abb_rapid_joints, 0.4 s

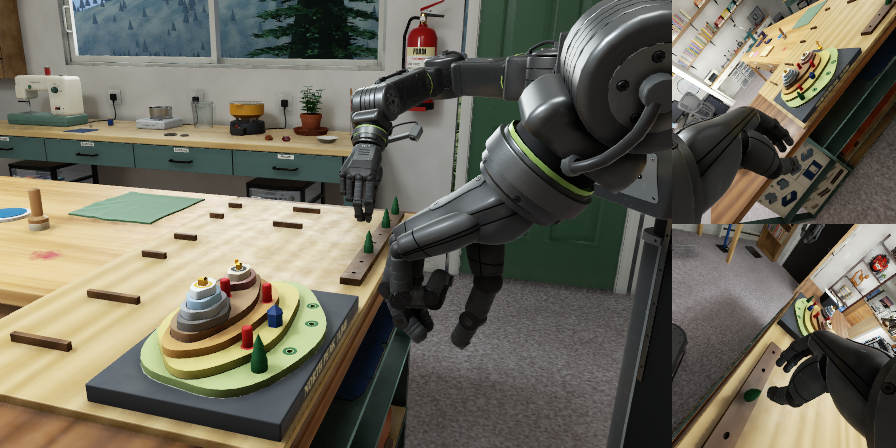R joints 89 83 -99 129 94 -46 -19, 394 -234 102, 0 0 -100, 50 86 0, 28, tips 12 19 105, 20 59 105, 5 59 105, -8 34 55, -18 33 50. L joints 94 76 -88 101 105 -60 -22, 510 329 184, 0 0 -100, -72 70 0, 15, tips 13 -25 105, 20 -54 105, 6 -53 106, -8 -34 56, -18 -33 50. Torso joints 667. Base. Camera 663 649 366, -22 -93 -30, -97 23 1
T_ROB_R: MoveAbsJ [89.1,83.5,-99.2,129.2,94.4,-46.3,-18.6], vmax, fine, tool0;
T_ROB_R: g_MoveTo 27.7;
T_ROB_R: Set_thumb [12.2,19.0,104.8];
T_ROB_R: Set_index [19.9,59.1,105.4];
T_ROB_R: Set_middle [5.3,59.4,105.2];
T_ROB_R: Set_ring [-8.1,33.8,55.1];
T_ROB_R: Set_little [-18.3,32.8,50.1];
T_ROB_L: MoveAbsJ [93.7,76.0,-88.3,100.8,105.0,-60.2,-22.2], vmax, fine, tool0;
T_ROB_L: g_MoveTo 15.3;
T_ROB_L: Set_thumb [13.0,-25.4,104.6];
T_ROB_L: Set_index [20.0,-53.6,105.5];
T_ROB_L: Set_middle [5.6,-53.0,105.6];
T_ROB_L: Set_ring [-8.0,-33.6,55.6];
T_ROB_L: Set_little [-18.3,-32.7,49.9];
Set_torso [667.4];
Set_base [0.0,0.0,0.0];

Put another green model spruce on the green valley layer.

T_ROB_R: MoveAbsJ [87.2,85.9,-100.1,128.9,95.2,-45.2,-22.8], vmax, fine, tool0;
T_ROB_R: Set_thumb [12.3,18.9,104.5];
T_ROB_R: Set_index [19.7,59.2,105.2];
T_ROB_R: Set_ring [-8.1,33.6,54.8];
T_ROB_R: Set_little [-17.8,33.5,49.6];
T_ROB_L: g_MoveTo 15.2;
T_ROB_L: Set_thumb [13.0,-25.3,104.8];
T_ROB_L: Set_index [19.5,-53.0,105.4];
T_ROB_L: Set_middle [5.5,-53.3,105.7];
T_ROB_L: Set_ring [-8.0,-33.5,55.5];
T_ROB_L: Set_little [-18.1,-33.2,49.5];
Set_base [0.1,0.0,0.0];
